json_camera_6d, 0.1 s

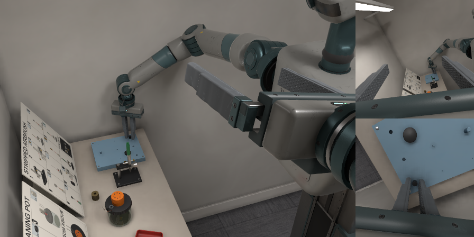R -210 76 1679, 0 81 59, -97 -14 19, 19. L 82 -51 474, -39 -40 83, 91 -1 42, 128. Base. Camera 1078, 0 -81 -59
{"right": {"position": [-0.210, 0.076, 1.679], "rotation": [-0.230, 0.569, -0.789, -0.973, -0.136, 0.186], "gripper": 0.019}, "left": {"position": [0.082, -0.051, 0.474], "rotation": [0.159, -0.916, -0.368, 0.909, -0.009, 0.417], "gripper": 0.128}, "base": [0.000, 0.000, 0.000]}

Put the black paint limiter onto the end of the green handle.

{"right": {"position": [-0.211, 0.076, 1.678], "rotation": [-0.231, 0.569, -0.789, -0.973, -0.136, 0.186], "gripper": 0.008}, "left": {"position": [0.082, -0.051, 0.473], "rotation": [0.160, -0.915, -0.370, 0.909, -0.010, 0.417], "gripper": 0.128}, "base": [0.000, 0.000, 0.000]}
